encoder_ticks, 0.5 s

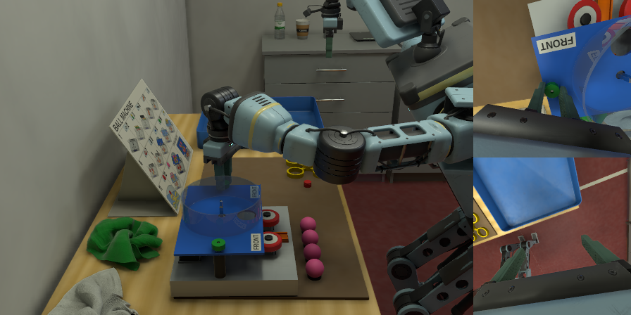R joints 39 119 7 104 122 -97 15, 380 -486 291, 0 0 -100, 0 -100 0, 110. L joints 121 34 -78 67 85 -101 16, 636 279 137, 0 0 -100, 28 96 0, 27. Torso joints 349. Base. Camera 413 1374 728, 15 -89 -42, -99 -16 -3
2489,3398,2129,3226,3432,942,2223,110,3428,2439,1161,2812,3019,896,2229,27,349,0,0,2048

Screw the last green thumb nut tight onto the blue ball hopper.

2488,3397,2128,3226,3431,943,2223,110,3437,2438,1142,2810,3032,907,1509,17,350,0,0,2048
